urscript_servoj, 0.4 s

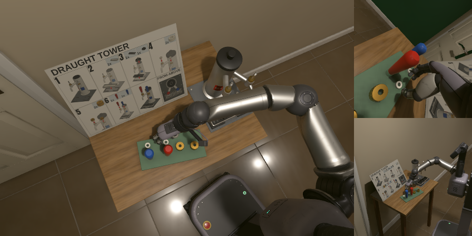R joints 104 17 74 85 -71 -43 -6, 509 132 862, 0 0 -100, 35 94 0, 32, tips 12 17 104, 20 61 106, 5 62 105, -8 34 55. Torso joints 648. Base. Camera 371 255 1668, 21 -24 -95, -60 -80 7
servoj([1.8222, 0.2928, 1.2937, 1.4860, -1.2454, -0.7496, -0.1066])
rq_move(154)
set_thumb([0.012, 0.017, 0.104])
set_index([0.020, 0.061, 0.106])
set_middle([0.005, 0.062, 0.105])
set_ring([-0.008, 0.034, 0.055])
set_torso([0.648])
set_base([0.000, 0.000, 0.0000])

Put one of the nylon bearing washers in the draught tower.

servoj([1.7844, 0.2769, 1.2453, 1.4898, -1.2812, -0.6827, -0.0920])
rq_move(155)
set_base([0.000, 0.000, 0.0001])
